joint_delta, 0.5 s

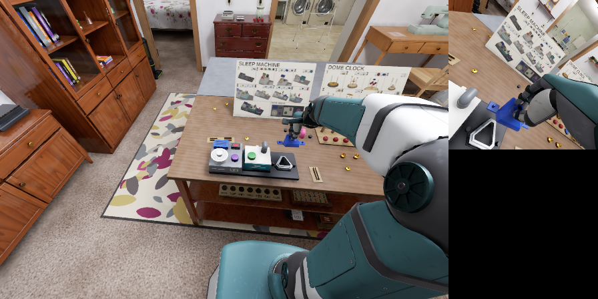R joints 6 0 121 22 0, 533 -35 171, 0 0 -100, 99 -10 0, 9, tips 15 32 124, 24 56 126, 7 56 126. Torso joints 485. Base. Head 7 50. Camera 17 182 653, 64 8 -76, 12 -99 0

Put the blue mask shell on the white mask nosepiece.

R501509625366506491t503511497i498494498m500494498 E501500
